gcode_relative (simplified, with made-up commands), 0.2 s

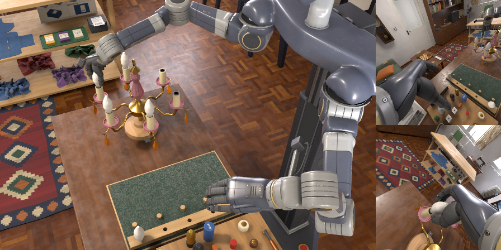R 597 -481 246, 3 -2 -100, 22 -97 3, 37, tips 14 21 124, 23 72 125, 6 72 126, -9 41 57, -22 41 52. L 486 310 432, -7 -41 -91, -85 50 -16, 96, tips 15 12 123, 21 -106 124, 4 -106 125, -13 -107 122, -28 -104 102. Base. Camera 831 738 1217, -32 -62 -72, -89 45 0

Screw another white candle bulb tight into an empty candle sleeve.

T1 G91 G1 X-1.3 Y0.2 Z-0.3 A-0.3 B0.5 C23.4 S38.1
T1 M100 (index) 0.0 1.5 -0.1
T1 M100 (ring) 0.0 -0.3 4.2
T1 M100 (little) 0.3 -0.7 2.8
T2 G91 G1 X-0.5 Y-0.1 Z0.2
